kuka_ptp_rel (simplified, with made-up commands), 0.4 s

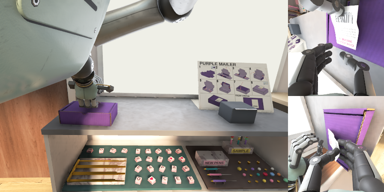R joints 88 10 -111 106 -66 -54 -1, 569 28 824, 72 11 -69, -69 -3 -72, 0, tips 0 1 140, 23 12 147, 0 12 145, -23 11 147. L joints 85 20 -101 56 -51 35 41, 668 30 832, -4 -64 -77, 5 77 -64, 19, tips 0 19 145, 23 -18 147, 0 -18 146, -23 -18 147. Torso joints 671. Base. Camera -57 -166 1029, 96 -4 -28, -4 -100 4

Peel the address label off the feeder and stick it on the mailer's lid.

R: PTP_REL {A1 -1.20, A2 -0.34, A3 -0.93, A4 -0.26, A5 0.94, A6 -1.34, A7 -0.15}
L: GRIP(19.6)
